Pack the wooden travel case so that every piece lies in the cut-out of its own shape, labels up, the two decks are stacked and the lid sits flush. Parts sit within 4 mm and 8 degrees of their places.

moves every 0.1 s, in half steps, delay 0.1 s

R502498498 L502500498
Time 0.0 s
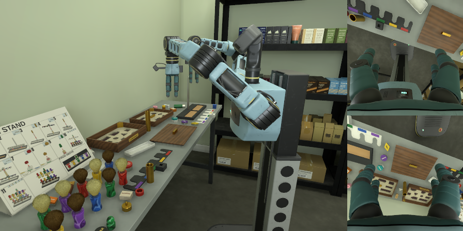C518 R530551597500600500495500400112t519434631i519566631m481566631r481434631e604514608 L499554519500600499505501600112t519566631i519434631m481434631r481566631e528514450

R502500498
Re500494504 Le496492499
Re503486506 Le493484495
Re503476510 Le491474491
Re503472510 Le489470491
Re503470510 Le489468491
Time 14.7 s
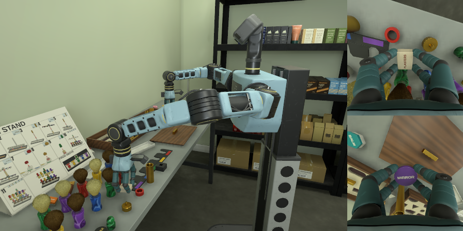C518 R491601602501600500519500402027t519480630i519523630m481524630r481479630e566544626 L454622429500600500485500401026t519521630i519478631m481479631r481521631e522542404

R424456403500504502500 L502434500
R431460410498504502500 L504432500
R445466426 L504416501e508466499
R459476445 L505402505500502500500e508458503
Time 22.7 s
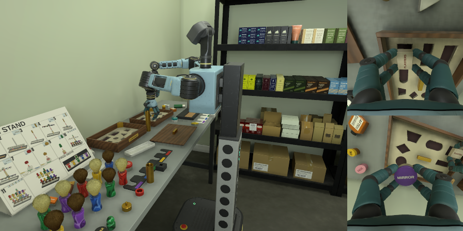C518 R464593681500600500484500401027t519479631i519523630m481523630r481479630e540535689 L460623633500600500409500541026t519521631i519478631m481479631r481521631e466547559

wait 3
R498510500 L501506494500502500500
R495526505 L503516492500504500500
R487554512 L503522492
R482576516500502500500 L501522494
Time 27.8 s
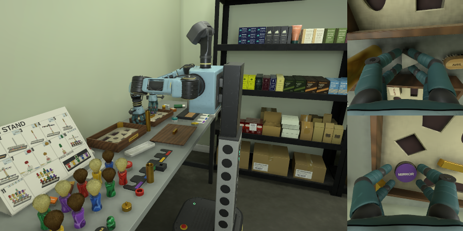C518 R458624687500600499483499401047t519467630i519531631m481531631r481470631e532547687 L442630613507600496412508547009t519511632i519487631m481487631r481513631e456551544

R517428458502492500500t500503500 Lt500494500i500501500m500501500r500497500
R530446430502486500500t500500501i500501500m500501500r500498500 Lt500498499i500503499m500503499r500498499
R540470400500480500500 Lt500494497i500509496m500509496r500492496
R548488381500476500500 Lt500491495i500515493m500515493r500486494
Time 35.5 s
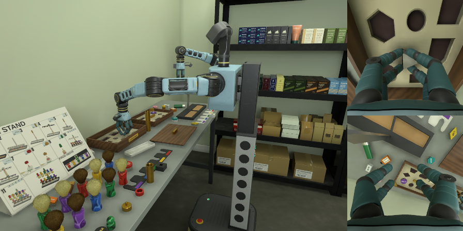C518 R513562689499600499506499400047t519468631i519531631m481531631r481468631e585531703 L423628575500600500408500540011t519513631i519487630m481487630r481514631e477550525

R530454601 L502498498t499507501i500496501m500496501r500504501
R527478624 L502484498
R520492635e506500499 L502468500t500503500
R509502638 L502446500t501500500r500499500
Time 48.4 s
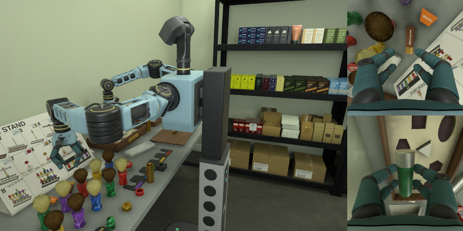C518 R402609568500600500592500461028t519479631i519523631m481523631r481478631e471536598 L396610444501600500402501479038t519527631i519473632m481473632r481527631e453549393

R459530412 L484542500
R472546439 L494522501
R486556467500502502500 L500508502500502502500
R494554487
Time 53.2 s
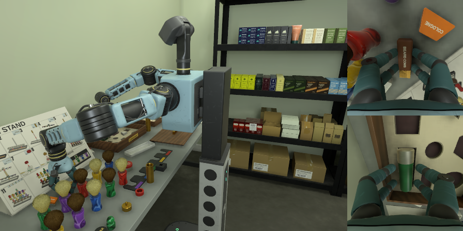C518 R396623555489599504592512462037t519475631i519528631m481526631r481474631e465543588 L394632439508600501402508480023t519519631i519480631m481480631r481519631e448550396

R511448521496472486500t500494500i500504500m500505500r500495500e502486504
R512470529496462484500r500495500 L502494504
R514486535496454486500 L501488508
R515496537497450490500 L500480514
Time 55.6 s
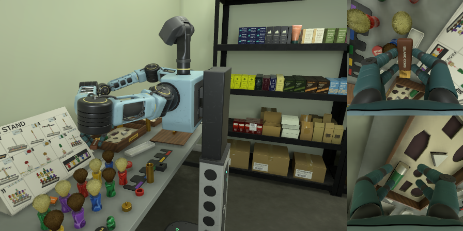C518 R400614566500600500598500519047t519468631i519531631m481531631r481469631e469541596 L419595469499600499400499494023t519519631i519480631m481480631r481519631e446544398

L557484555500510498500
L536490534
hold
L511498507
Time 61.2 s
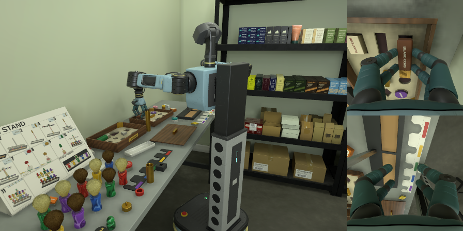C518 R560593696498600499597501477047t519468631i519531631m481531631r481469631e635549681 L438623649500600500409500542023t519519631i519480631m481480631r481519631e445548575

R594584593
R589582598e521528473
R587580602
R579576601
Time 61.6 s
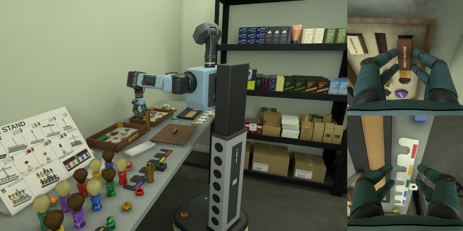C518 R576607712499600499597501477047t519468631i519531631m481531631r481469631e642556673 L438623649500600500409500542023t519519631i519480631m481480631r481519631e445548575

R572570598
R558556582
R544542563
R527524539
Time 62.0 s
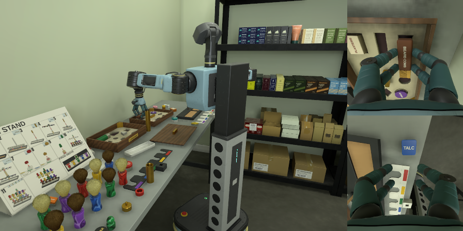C518 R586618727499600498597501477047t519468631i519531631m481531631r481469631e641555675 L438623649500600500409500542023t519519631i519480631m481480631r481519631e445548575

R515512520
hold
hold
hold
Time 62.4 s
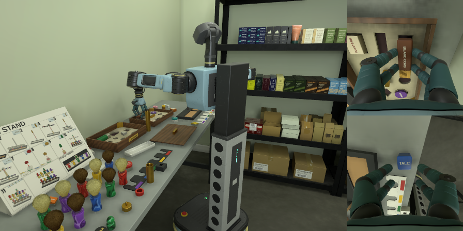C518 R589620731499600499597500477047t519468631i519531631m481531631r481469631e641555675 L438623649500600500409500542023t519519631i519480631m481480631r481519631e445548575

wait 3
R497498494 L499500494
R497498492
L497500494
hold
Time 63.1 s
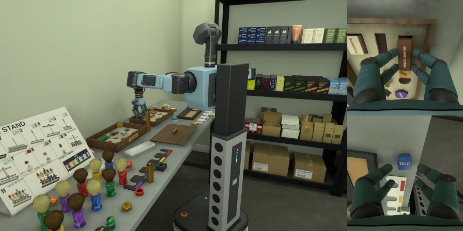C518 R588621731500600500597500477047t519468631i519531631m481531631r481469631e641555675 L437623649500600500409500542023t519519631i519480631m481480631r481519631e445548575

hold
hold
R500506498 L502506498500502500500
R498516496 L502512500500504500500
R498524496 L502518500
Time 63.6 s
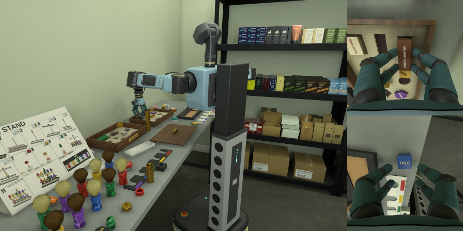C518 R588621731500600500597500477047t519468631i519531631m481531631r481469631e641555675 L437624649500600500409500542023t519519631i519480631m481480631r481519631e445549575

R498528496 L502520500
R500528496 L502518498
R500526498t500506500i500494500m500494500r500506500 L501516496t500492497i500513495m500513495r500488496
R500520498t500502500i500498500m500498500r500502500 L500512496t500497499i500505499m500504499r500496499
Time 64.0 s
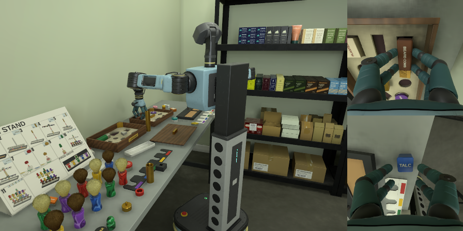C518 R588625731500600500597500477047t519468631i519531631m481531631r481469631e640554676 L437627649500600500410501543023t519519631i519480631m481480631r481519631e445550576

R500514498t500505500i500492499m500492499r500508499 L500508496t500501500i500499500m500499500r500501500
R500508496t500504500i500495500m500495500r500505500 L500504498t500503500i500497500m500497500r500503500
Rr500505500 Lt500504500i500496500m500496500r500504500
Rt500504500i500496500m500496500r500504500
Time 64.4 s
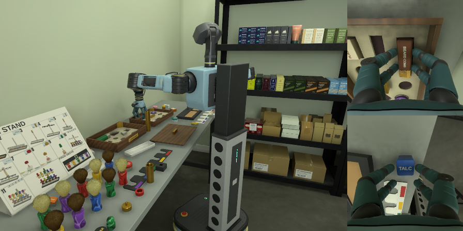C518 R588628731500600500597500477036t519473631i519526630m481525631r481475631e639554677 L437628649500600500410500544026t519521631i519478631m481478631r481521631e445551576

Rt500504500i500496500m500496500r500504500 L500500498t500503500r500503500
Rt500504500 L500484496i500498500
R500494498t500502499i500496499m500497499r500503499 L500464496i500498500r500502500
R500480498t500505498i500490497m500492497r500509497 L501434492i500499500r500501500
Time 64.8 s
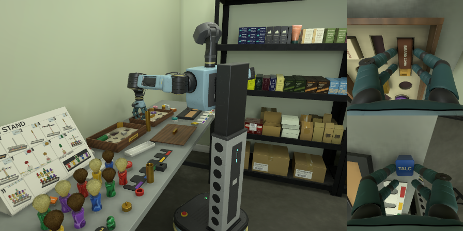C518 R588628730500600500597500477030t519477631i519523631m481521631r481479631e639554677 L438628649500600500410500544032t519524631i519476631m481476631r481524631e445551576

R500458498t500509497i500484495m500486495r500514495 L504414483500502500500
R499430494i500484495 L509406457500504500500i500501500e484444450
R497410488500502500500t500511497i500483495m500490497r500510497 L514410430500506500500t500506500i500495500m500494500r500506500
R490414469500504500500 L516416403500508500500t500510500i500491500m500490500r500510500
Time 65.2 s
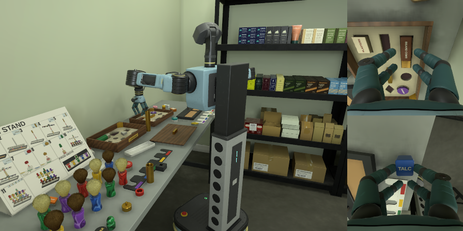C518 R588622731499600500597501477028t519477630i519521631m481509627r481491627e641555675 L438615646500600500410500544033t519524631i519475631m481476631r481525631e442542569

R477428446500506498500 L521422389500508498500
R464448418500510498500 L522424380500508498500
R449464395500514498500 L523428378498510498500
R437474381500516500500 L525438374498510498500
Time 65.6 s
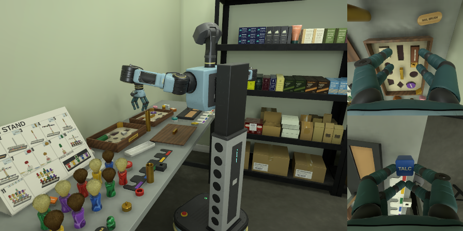C518 R585612724500600500597500474028t519478630i519522631m481507626r481493626e643556673 L441604632500600501412499548050t519534631i519467631m481467631r481533631e440537556

R428478376500516500500 L526452370498510498500
R420482377498518500500 L526470364498510498500
R415484379498518500500 L527484360498510498500
R407486384498520500500 L527500360498512498500
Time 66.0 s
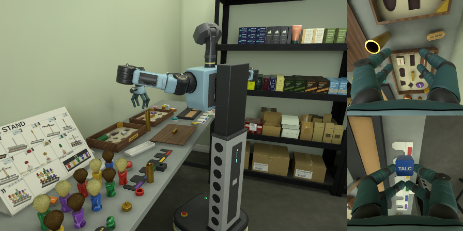C518 R575608707500600501594500466028t519478630i519522631m481507626r481493627e643555672 L444596613499600501415499552052t519534631i519466631m481466631r481534631e440536536

R400486389498520502500 L527512362498512498500
R393488398498520502500 L526524370498510498500
R388492405496520502500 L524530382498510498500
R381494414496520500500e377436578 L521530405
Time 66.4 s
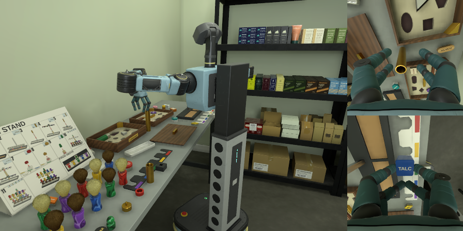C518 R558605688500600501589500455028t519478630i519522631m481507626r481493627e632548683 L449597590500600501418499558052t519534631i519466631m481466631r481534631e448545511

R374496423496520500500e358434572 L515524428498506500500
R369498433498520500500e344434559 L509516455
R364502444498520502500
R359504455498520502500
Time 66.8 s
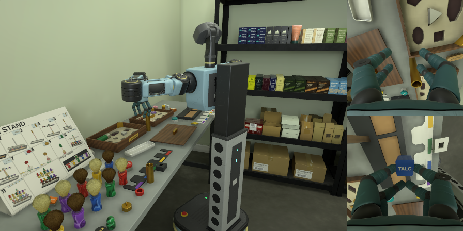C518 R541605678501600500585499447028t519478630i519522631m481507626r481493627e615541692 L451601579500600500420500560052t519534631i519466631m481466631r481534631e453549503

R356506463498520502500
R356508473500520502500
R354508480500520504500
R354510490500518504500
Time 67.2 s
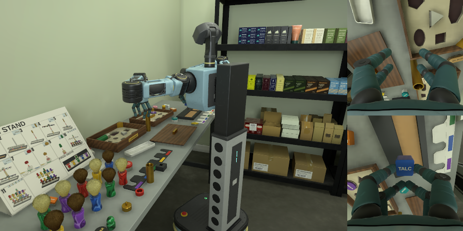C518 R517606672502600500578499437028t519478630i519522631m481507626r481493627e585535695 L451601578500600500420500560052t519534631i519466631m481466631r481534631e453550502

R355512498499518504500
R362512505499516504500
R372514510500516504500
R397512511500512502500
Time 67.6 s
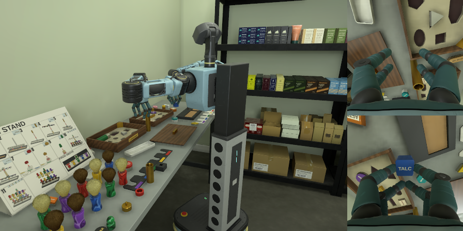C518 R495607671501600500572499430028t519478630i519522631m481507626r481493627e565537690 L451601578500600500420500560052t519534631i519466631m481466631r481534631e453550502

R423508509500510504500
R452506506
hold
hold
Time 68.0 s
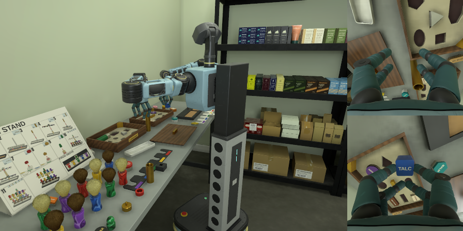C518 R483609672500600499568499427028t519478630i519522631m481507626r481493627e557539686 L451601578500600500420500560052t519534631i519466631m481466631r481534631e454550502

R500500502
hold
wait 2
L504498500
R504498503 L506498501
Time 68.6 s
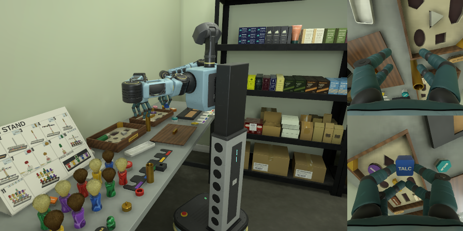C518 R482609673500600500568500427028t519478630i519522631m481507626r481493627e556539686 L451601578500600500420500560052t519534631i519466631m481466631r481534631e454550502

hold
Rt500510498i500482494
R504500501
hold
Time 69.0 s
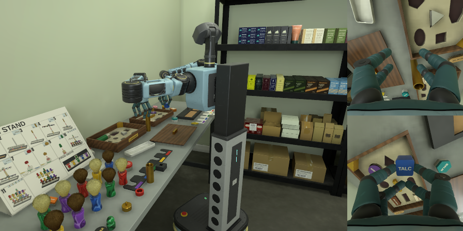C518 R482609673499600500568500427028t519478630i519521631m481507626r481493627e557539686 L451601578500600500420500560052t519534631i519466631m481466631r481534631e453550502

hold
Rt500509498i500486496m500501501r500499501 B500502503
Rt500508498i500487496m500502501r500498501 B500510512
Rt500507498i500488496m500503501r500497501 B499522525
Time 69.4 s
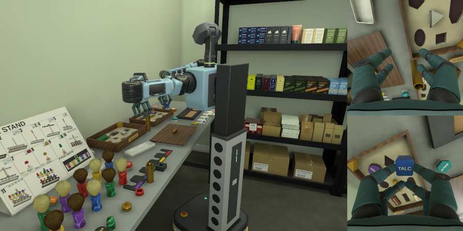C518 R481609672499600499569500428028t519477631i519522631m481508627r481493627e554540686 L451601577500600500419500559052t519534631i519466631m481466631r481534631e453550500

R497498494502500498500t500506498i500490496m500504501r500496501 B498535539
Ri500491497m500504501r500496501 L493504491502500498500 B497545552
Ri500489497m500502501r500498501 L495502491 B496553561
Rt500509498i500485495m500497499r500503499 B495557566
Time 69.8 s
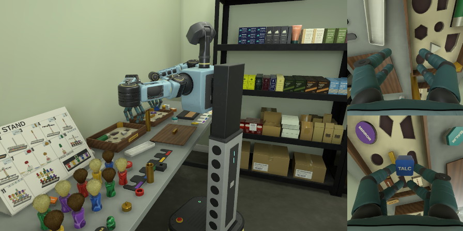C518 R460609651500600500577500436028t519477631i519522631m481511628r481489628e536539676 L441601553500600500413500549052t519534631i519466631m481466631r481534631e453550482

Rt500510497i500483494m500494498r500506498 B495559567
Rt500512497i500482494m500493497r500507497 B495556565
Rm500495498 B496551560
Rt500511497m500498499r500502499 B497544552
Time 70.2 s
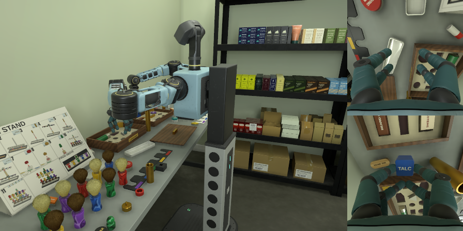C518 R432609612500600500587500451027t519478631i519522631m481507626r481493627e503539651 L432601512501600500405500532052t519534631i519466631m481466631r481534631e457550444

Rt500509498i500484495m500500501r500501500 B498534540
Rt500508498i500486496m500501501r500499501 L505498505 B499522525
Rt500507498i500487496m500502501r500498501 B500509511
Ri500488497m500503501r500497501
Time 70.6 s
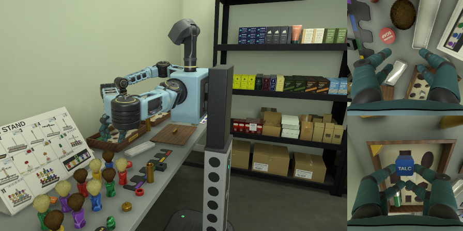C518 R421609588500600501592500461028t519478631i519522631m481508627r481493627e484539631 L431601489500600501403500522052t519534631i519466631m481466631r481534631e464550421

Rt500506498i500490497m500504501r500496501
Rt500506499r500496502
Rr500497501
Rt500508498i500485495m500497499r500502499
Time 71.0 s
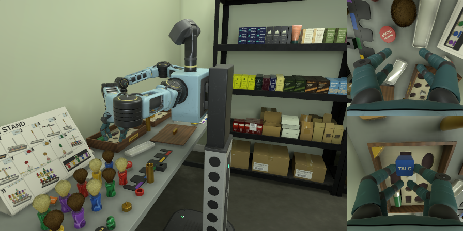C518 R421609590500600500592500461028t519477631i519522631m481511628r481489628e484540632 L431601491500600500403500523052t519534631i519466631m481466631r481534631e464550421

Rt500510497i500484495m500495498r500505498
Rt500509497i500485495m500496499r500504498
Ri500486496m500499500r500502500
Rt500507498i500488496m500502501r500498500
